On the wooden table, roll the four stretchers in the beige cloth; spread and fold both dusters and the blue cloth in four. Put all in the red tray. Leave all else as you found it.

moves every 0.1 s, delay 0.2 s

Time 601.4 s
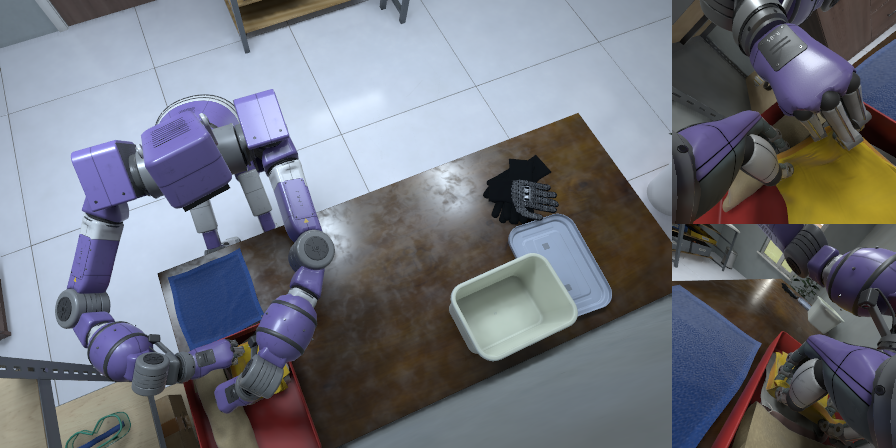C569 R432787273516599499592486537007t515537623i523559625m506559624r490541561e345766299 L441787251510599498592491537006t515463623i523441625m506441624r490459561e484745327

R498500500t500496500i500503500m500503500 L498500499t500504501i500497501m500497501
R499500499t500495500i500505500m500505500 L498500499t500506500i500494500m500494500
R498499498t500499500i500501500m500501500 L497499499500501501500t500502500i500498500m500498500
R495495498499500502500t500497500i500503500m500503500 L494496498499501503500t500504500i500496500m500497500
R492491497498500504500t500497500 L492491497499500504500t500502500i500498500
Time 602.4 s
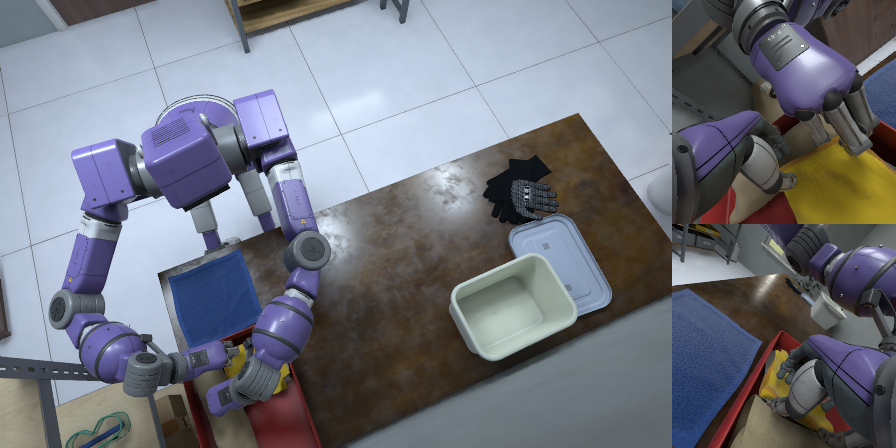C569 R427780271508600497593494537028t515525624i523568625m506568625r490540566e344760297 L436781249503600496593499537027t515474624i523432625m506432625r490459566e482743326

R502484501500500502500 L502484501499500501500
R504484501 L504484501
R505484502 L504484502500500501500
R506484503 L506484502
R507485503 L507486503500500501500
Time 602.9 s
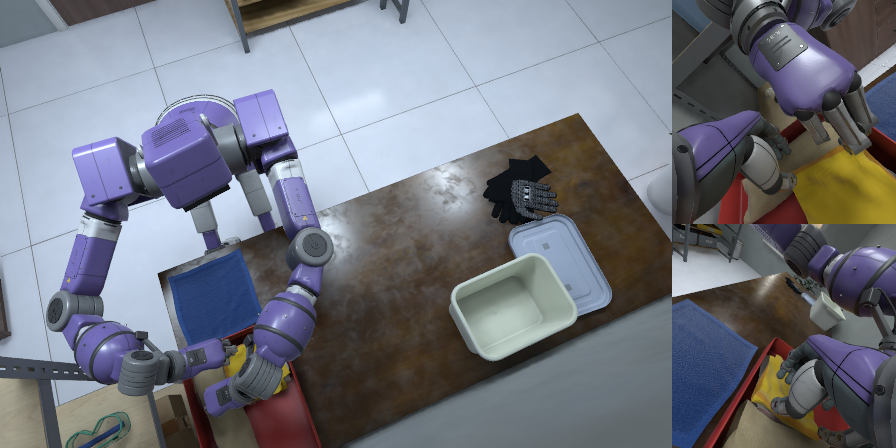C569 R428772272505600496593497537028t515525624i523568625m506568625r490540566e347755294 L437772250501600495593501537027t515474624i523432625m506432625r490459566e484739326

R507488503500500501500 L507488503
R505492502 L505492502
R503497501 L502496501
hold
R500500500
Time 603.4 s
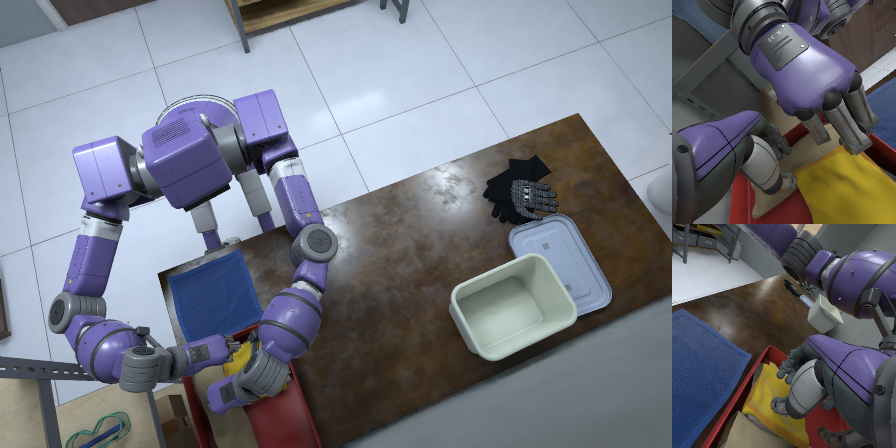C569 R431767273504600496593497537028t515525624i523568625m506568625r490540566e351753293 L440767251500600495593502537027t515474624i523432625m506432625r490459566e486737327

hold
B499500500
B492499500
B480498500
B465497500
B452495500
B443494500
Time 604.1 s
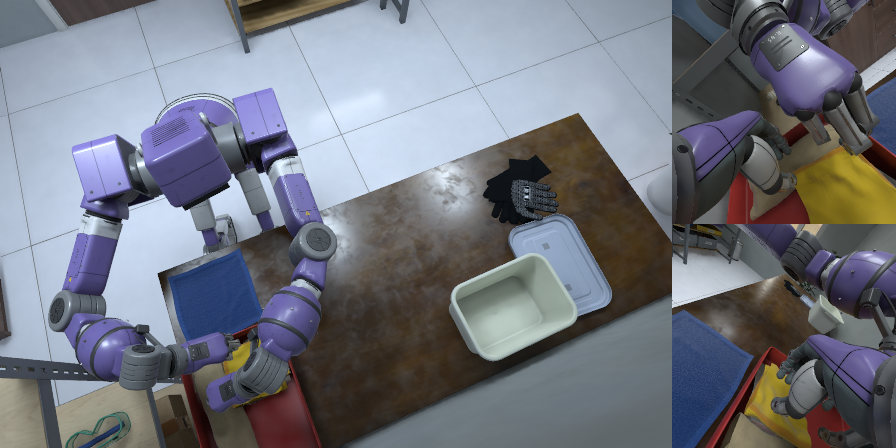C569 R429767277504600497593497537028t515525624i523568625m506568625r490540566e347753300 L438767255500600495593502537027t515474624i523432625m506432625r490459566e483737334

B438494500
B437494499
B442495499
B449495500
B459496500
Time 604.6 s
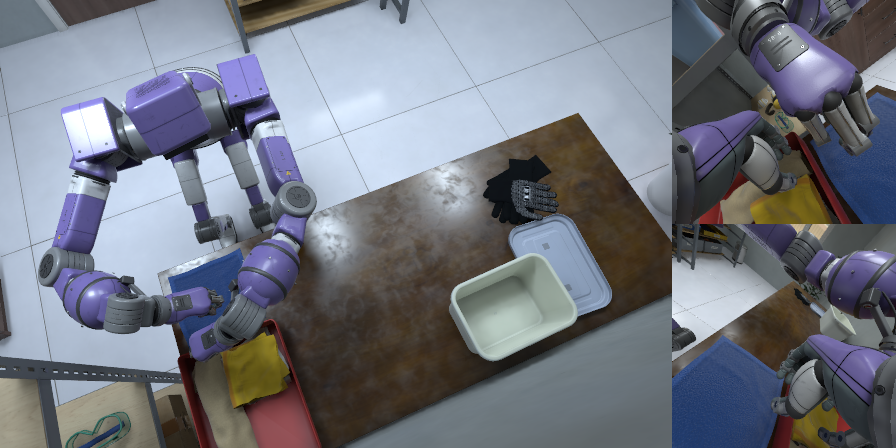C569 R416766306504600496593497537028t515525624i523568625m506568625r490540566e334753328 L425766284500600494593502537027t515474624i523432625m506432625r490459566e470737362

B473497500
B488499500
hold
hold
hold
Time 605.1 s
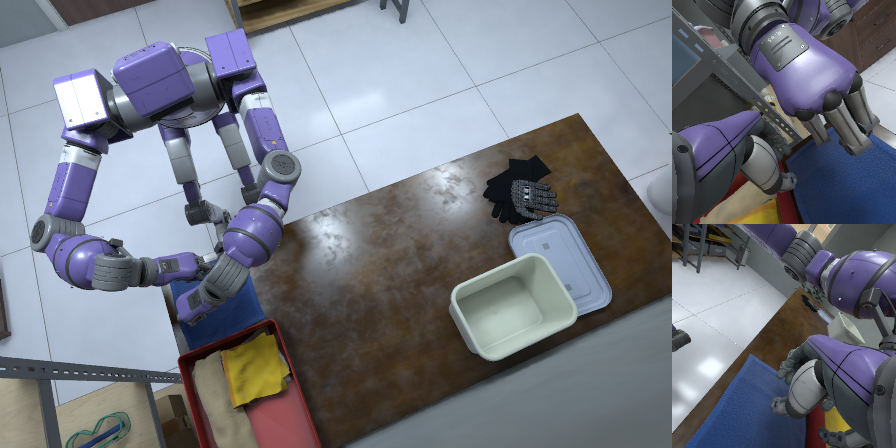C569 R409766320505600496593497537028t515525624i523568625m506568625r490540566e329753340 L418766298500600494593502537027t515474624i523432625m506432625r490459566e465737373

hold
hold
hold
R495501497501504500500i500501500m500501500 L506501503501496500500t500501500i500499500m500499500
R488502495501508500500t500498500i500503500m500503500 L513502506501492501500t500503500i500497500m500498500
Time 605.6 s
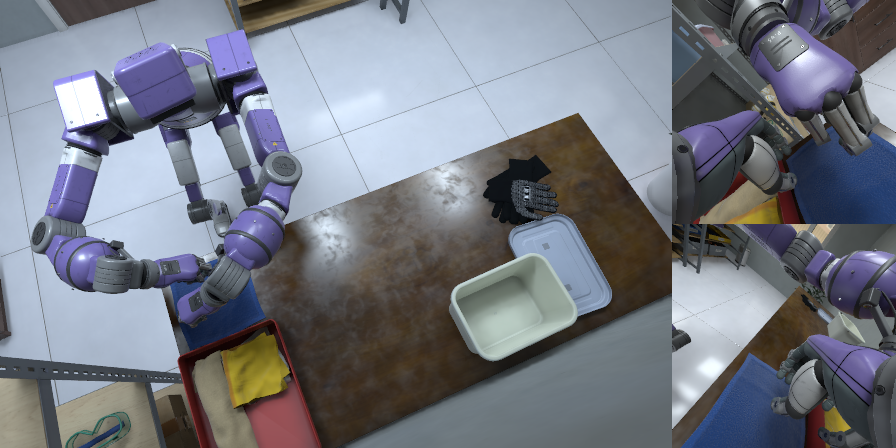C569 R410767319504600496593497537028t515525624i523568625m506568625r490540566e329753339 L419767297500600495593502537027t515474624i523432625m506432625r490459566e465737373

R482503492502512501500 L520504510501488501500m500498500
R480505491503514501500t500497500 L523504512502485502500m500498500
R480506490503516501500i500502500m500502500 L522505513502483502500t500502500i500498500m500498500
R483505491502516500500t500497500i500502500m500502500 L518505512502483502500t500502500i500498500m500498500
R485505490501517500500 L516506511502483501500m500498500
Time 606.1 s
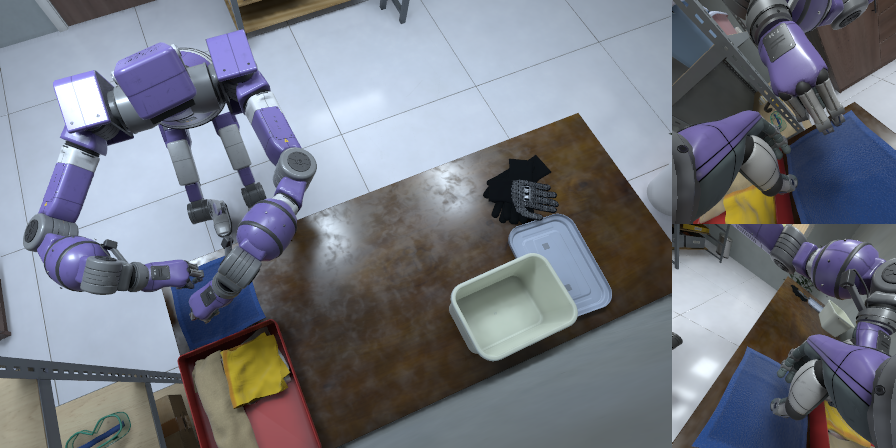C569 R402768316503600499598497520033t515523624i523571625m506571625r490540566e321754342 L427768302499600497584503554033t515477624i524429625m506429625r490459566e478740380

R488505491501517500500i500502500m500502500 L515506511501483500500t501502500i500498500m500498500
R489506491500516500500 L513506511500483500500e521499517
R490506491500516500500t500498500i500502500m500502500 L512506512500483500500t500502500i500498500m500498500
R491506491500516500500 L511506511500483500500i500499500m500499500
R492506491500516500500i500502500 L511506511500483500500t500502500i500499500m500498500
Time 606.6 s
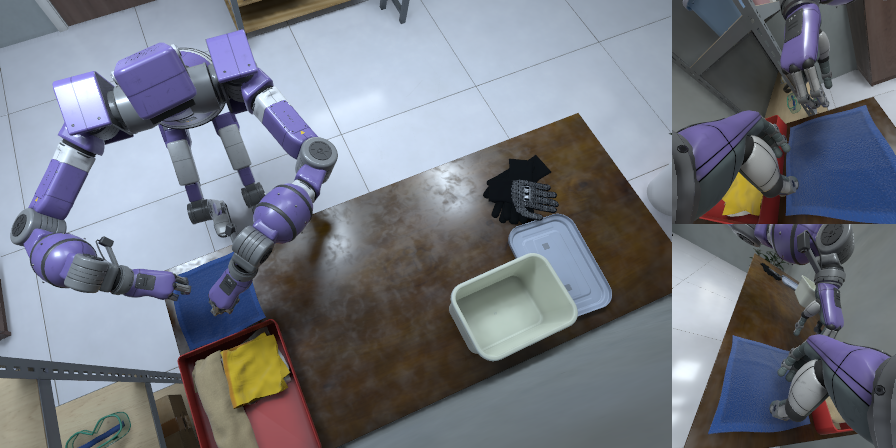C569 R395771311503600500599497490038t515521624i524574625m506574625r490540566e312755346 L435771308498600498563503577038t515480624i524426625m506426625r490459566e490741389

R493507492500516500500t501499500i500501500m500501500 L509506511500483500500i500499500m500499500
R494507492500517500500t501498500i500501500m500502500 L508506511500482500500t500502500i500498500m500498500
R496507493500517500500i500501500 L505507509501483500500m500499500
R498507493500516500500t500498500i500502500e495498502 L503507508501483500500t500502500m500499500
R499508494500516500500i500501500 L501508507500483501500i500499500m500499500
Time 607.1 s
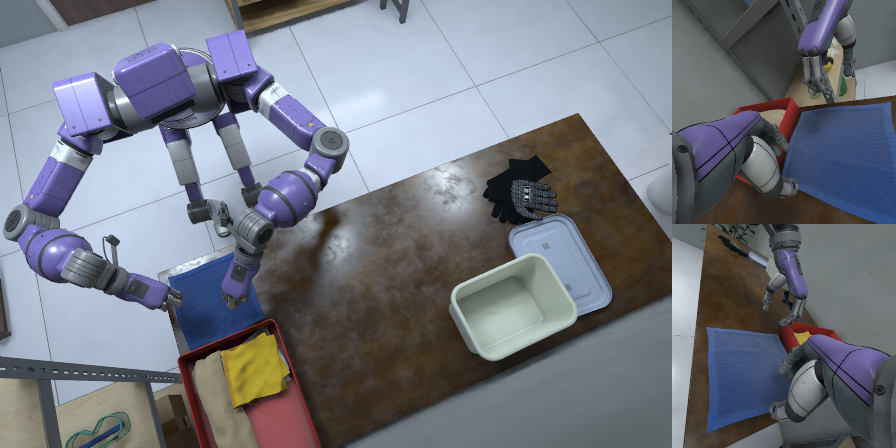C569 R391775306503600499591497458043t515518624i524576625m507576625r490540566e308756348 L440775314499600497534503594043t515482624i524424626m506424625r490459566e495742395

R500507495500516500500t500499500i500501500m500501500 L499507507500483501500i500499500
R502507496501516499500t500499500 L498507507500483501500m500499500e499499499
R503508495501516499500t500499500i500501500m500501500 L497507507500483501500t500501500i500499500m500499500
R503508496501516499500t500499500 L497508506500483501500
R503508496501516499500t500499500i500501500m500501500 L496509506500483501500t500501500i500499500m500499500
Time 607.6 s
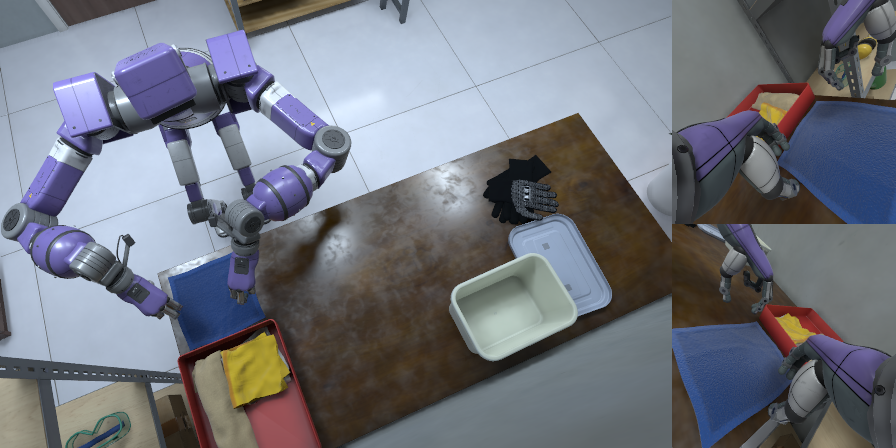C569 R392779303504600500575497434046t515516624i524577625m507578625r490540566e308756349 L439778317498600497503503600046t515484624i524423626m506422626r490459566e496743395

R503509496501516499500t500499500i500501500 L496509506500483502500t500501500
R504510497500516499500t500499500i500501500m500501500 L496510505500483502500t500501500i500499500m500499500
R504512498500516499500t500499500i500501500 L496512504500483502500t500501500i500499500
R504514499501515499500 L496514503500484501500
R504519501501511499500 L496519501500488501500e491508493
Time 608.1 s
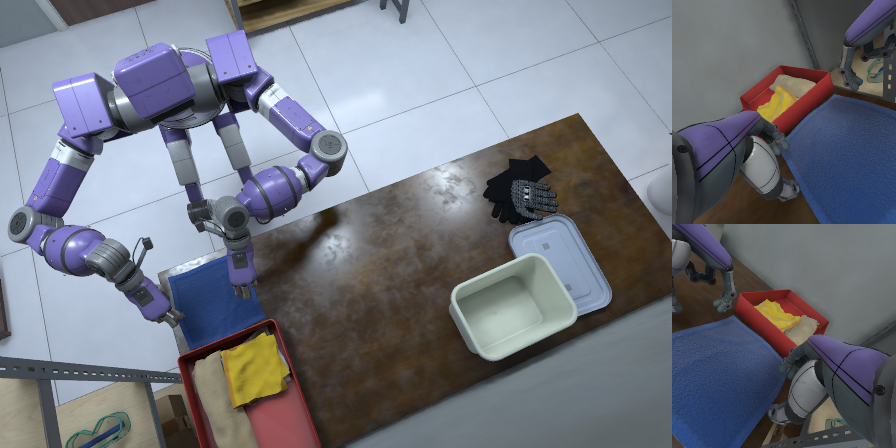C569 R394783302505600499555497416048t515515624i524578625m507579625r490540566e311760348 L438783320497600496475503597048t515485624i524422625m506421626r490459566e492746392

R504523502500507500500 L496524499500493500500e494509496
R504523502 L496523498
R503518501 L497519499
R502511500 L499510499
hold
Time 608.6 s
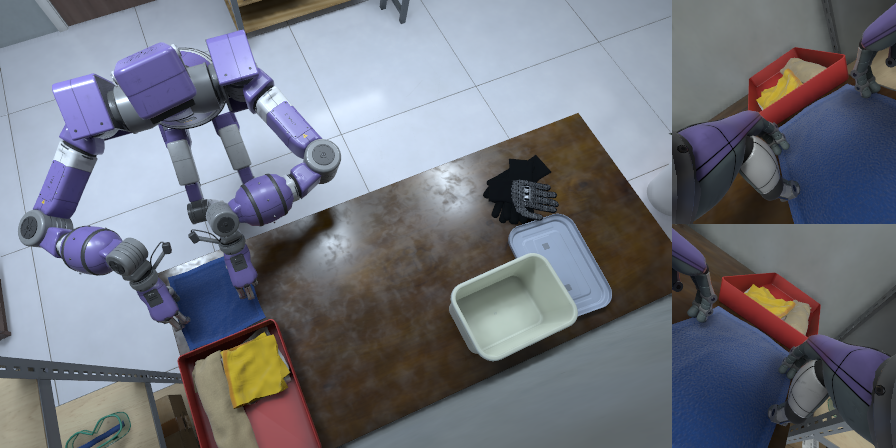C569 R396793302506600500542497409049t515515624i524579625m507579625r490540566e313765349 L436793320496600495461503592049t515485624i524421625m506421626r490459566e489751390

L500500500
hold
L500501500
R499501500 L500502500
R500502500t500499500 L500503500
R500504500 L499504500
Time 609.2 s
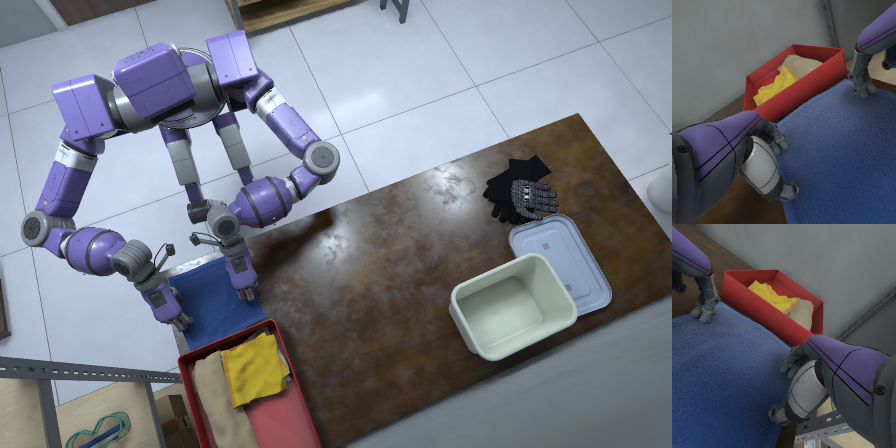C569 R396795302506600499542497409049t515515624i524579625m507579625r490540566e313765349 L436795320496600495461503592049t515485624i524421625m506421626r490459566e489752390

R500504500 L499504500
L500504500
R500504500t500502500i500498500m500498500 L500504500t501500500
Rt501505500i500497500 Lt501494500i500503500m500503500r500500499
Rt501511499i500495499m500495499r500501498 Lt501488499i500506499m500506499r500500497
Rt501516498i499493499m500493499r500500497 Lt502484498i499507499m500508498
Rt501515498i499493499m499493499r500500497 Lt501485498i499507499m500507498r500500497
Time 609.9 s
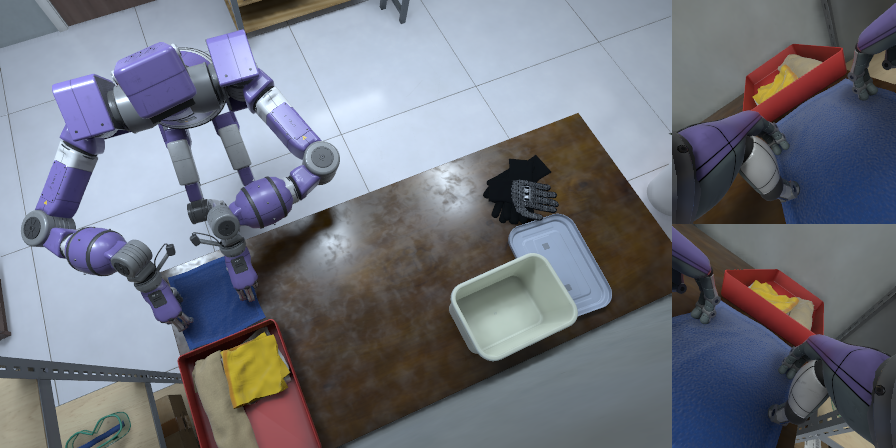C569 R396795302506600500542497409046t515516624i524577625m507577625r490540566e313766349 L435795320496600495461503592047t514484624i524423625m506422625r490459565e489752390

Rt501511498i500494499m499494499r500500497 Li500506499m500506499r500500497
Rt500506499i500495499m500495499r500500497 L500503500t500494499i500505500m500505500
Rt500502500i500496500r500500497 L500503500i500504500r500500497
R500503500t500498501i500499501m500499501r500501497 L500503500t500500501
Rt499497501 L500504500t500502501m500501501r500499497
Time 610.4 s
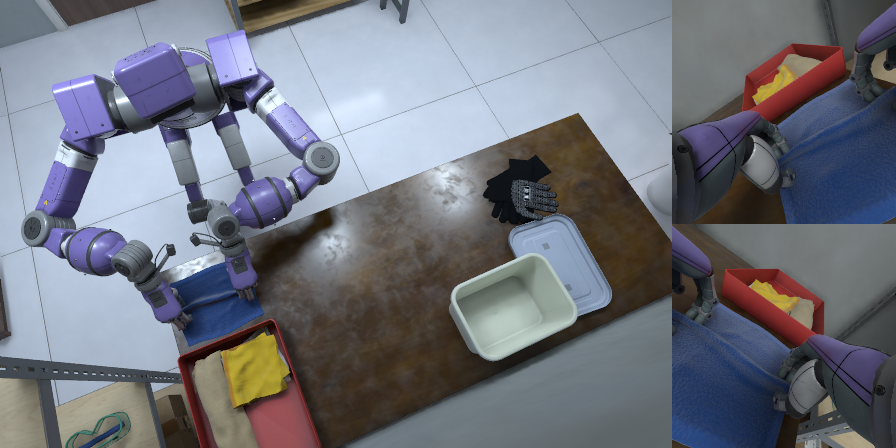C569 R396796302506600499542497409020t516533622i523568624m506568623r490540561e313766349 L435796320496600495461503592020t516467622i523432624m506432623r490459561e489752390

Rt499496501 Lt500503501m500500501
R500504500t499496502r500501500 Lt500504501i500500501r500499500
R500504500501500500500r500500501 Lr500500502
Rt499495502m500501501r500500503 Lt499505502i500499501m500499501r500500503
Ri501502500m500502501r500499508 Lt499506502i501499500r500501505
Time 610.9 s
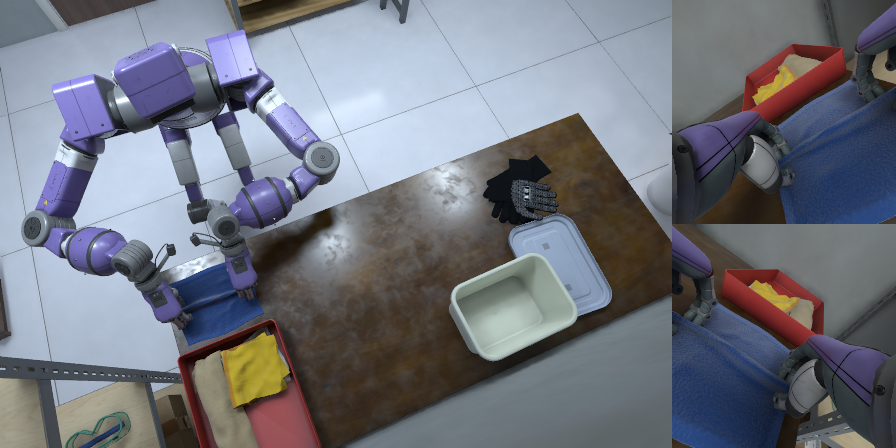C569 R396796302506600499542497409019t516532623i523567625m506567624r490541559e313766349 L435796320496600495461504592019t516468622i523434625m506434624r490458559e489752390

Rt499492502i501501501m500501502r500499506 Lr500501506
Rt499495502i501500501m500499501r500499504 Lt499504501i501501500m500501501r500501505
Rt500499500m500500501 L500504501t500501500i500501500m500500501
R499504500t500506499i499497499m500497499r500500499 Lt500495499i499503499m500502499r500500499
Rt501512497i499494498m500494498r500500497 Lt501490497i499506498m500505498r500500497
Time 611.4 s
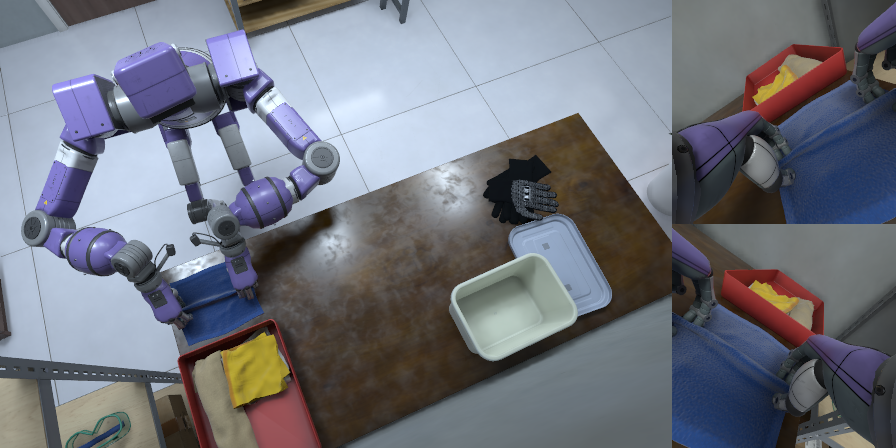C569 R396796302506600500542497409020t515531623i524567626m506567625r490540566e313766349 L435796320496600495461504592019t516468623i524434625m506434625r490460566e489752390

L500504500i499506499
Rt501508498i500496499m500496499r500500497 Lr500500497
Rt500504499i500497500m500497500r500500497 Lt500496500m500502500r500500497
R500503500t500504499 Li500503500
Ri499497500m500497500r500500497 Lm500502500r500500497
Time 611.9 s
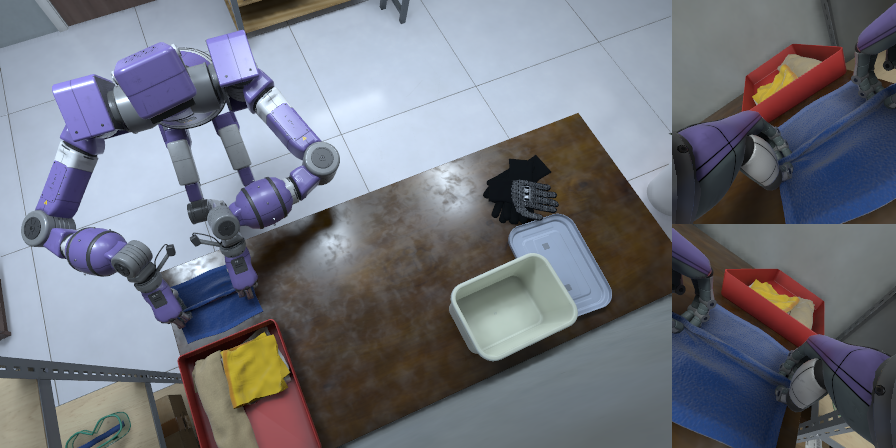C569 R396796302506600500542497409004t516542621i523562624m506561623r490540561e313766349 L435796320496600495461503592006t517460621i523439624m506438623r490460561e489753390

R500504500t500505498i499496499 L500504500t500496499i500504499m500503500
Rm500497499r500501497 Lt500495499i499505499m500504500r500499497
Rt500506498m500497499
Lt500494498
Rr500501499 Li500506499m499504499r500499499
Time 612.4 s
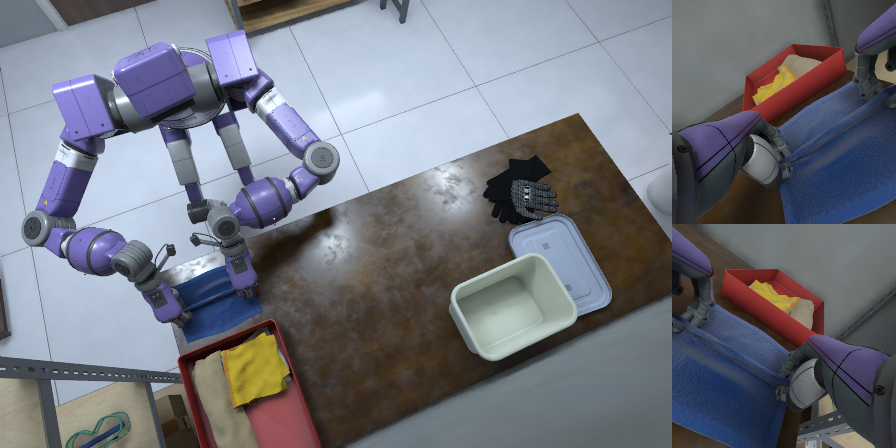C569 R396796302506600499542497409003t516542621i523561624m506560623r490541557e313766349 L435796320496600494461504592004t516459622i523440625m507440624r490459557e489753390

hold
Rr500501499 Lt500494498r500499499
Rr500501499 Lt500493498i499505498m500504499r499499499
hold
Li499505498
L500504501
R499501500 L500501501
R499497500 L500497501
R499491500 L500491501502500500500
R500485499500500501500i500496499 L500486501t500493497i499506498m500504498
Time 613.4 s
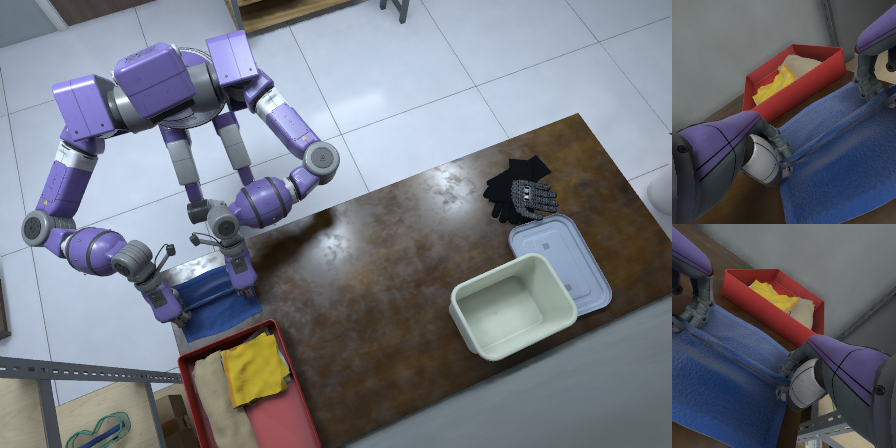C569 R396796302506600500542497409003t516542622i523561624m506560623r490543556e313766349 L435795320496600495461503592003t516459622i523441625m506441624r489457556e489752390

R500483499 L501484500
R500483499 L501484500
R500483500 L501483500
R500483500m500496499 L500483500
R499483499 L500483499
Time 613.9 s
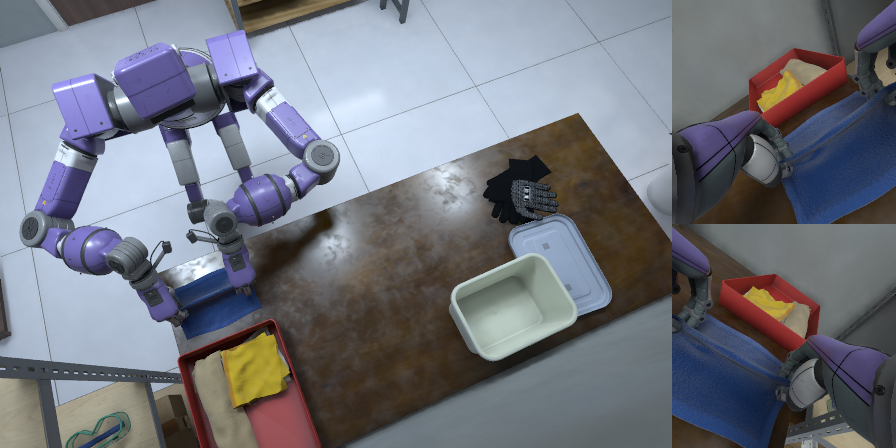C569 R396787302505600500542498409003t516542622i523560624m506560624r490543556e314762347 L435788320496600496461502592002t516459622i523441625m506441624r489457556e489749389

R499484499 L501484499
R500485499 L501484500e501489499
R501485499499501499500 L501485499499500500500e502488500
R501485499497501498500 L503485498496500499500e502491501
R503484498494501498500 L504484497494501497500
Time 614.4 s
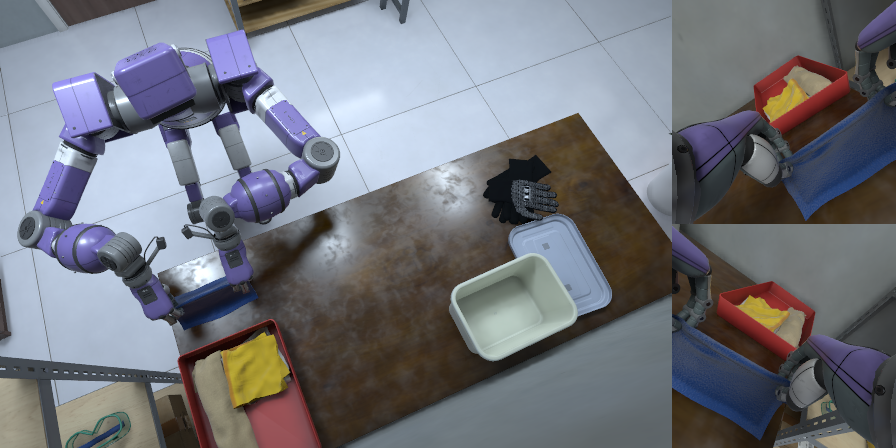C569 R396779302506600499542497409003t516542622i524560624m506559624r490543556e315759346 L436779320496600496461502592002t516459622i523441625m506441624r489457556e489744388

R505484496493501497500 L506484496493501497500
R506486495493501497500 L508486495493501497500
R507488495493501497500 L509488493493501497500t500493498
R507491495492501497500 L509491493493501497500
R506494495491501496500 L508494494491501496500
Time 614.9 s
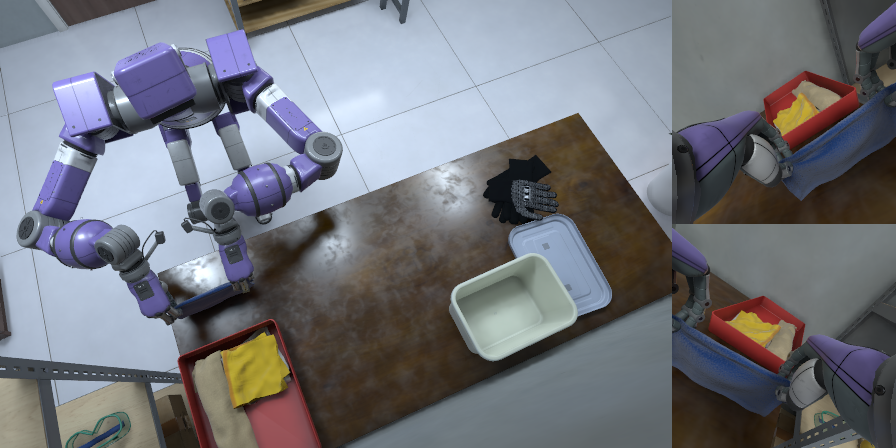C569 R399771300511599488540485410003t516542622i524560624m506559624r490543556e316758345 L439771317501599484463515592002t516459622i523441625m506441624r489457556e491741390

R506496495490501496500 L507496494490501496500
R506498495489501496500e497504503 L507498494489501496500
R507499495490501496500 L508499494489501496500
R505499495492501497500 L506500495491501496500
R503500497494500497500t500506498 L504500496494500497500
